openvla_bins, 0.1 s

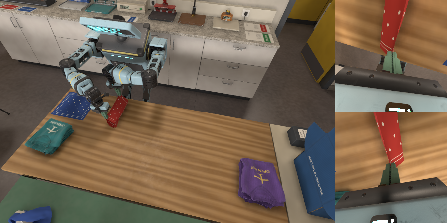R -415 37 1250, 14 69 71, 97 5 -25, 2. L -366 -135 1406, 15 69 70, -97 -5 25, 2. Base. Camera 1865, 4 -67 -74

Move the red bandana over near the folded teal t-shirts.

121 131 133 127 132 124 0 120 131 133 127 131 125 0 128 128 128
